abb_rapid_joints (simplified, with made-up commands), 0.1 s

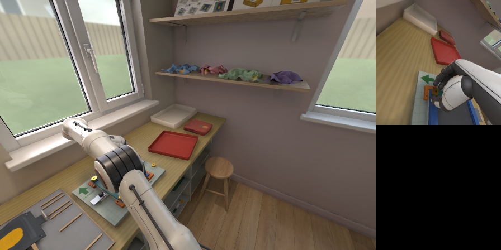R joints -7 46 54 -71 109 71, 756 -48 869, -1 0 -100, -10 -99 0, 30, tips 21 41 177, 34 92 179, 9 92 178, -14 57 94, -30 56 85. Torso joints 359. Base. Camera 9 95 1452, 64 -59 -49, -68 -73 0
MoveAbsJ [-7.2,46.4,53.8,-71.1,109.3,71.3], v10, fine, tool0;
g_MoveTo 30.3;
Set_thumb [21.3,40.6,176.6];
Set_index [33.7,92.1,178.5];
Set_middle [8.8,92.3,178.0];
Set_ring [-14.0,57.1,93.9];
Set_little [-30.5,55.7,84.9];
Set_torso [359.2];
Set_base [0.0,0.0,0.0];

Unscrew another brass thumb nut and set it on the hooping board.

g_MoveTo 20.1;
Set_thumb [21.3,45.6,176.7];
Set_index [33.6,85.2,178.5];
Set_middle [8.8,87.4,178.0];
Set_ring [-13.8,57.0,93.8];
Set_little [-30.2,55.7,85.1];
Set_base [0.0,0.1,0.0];
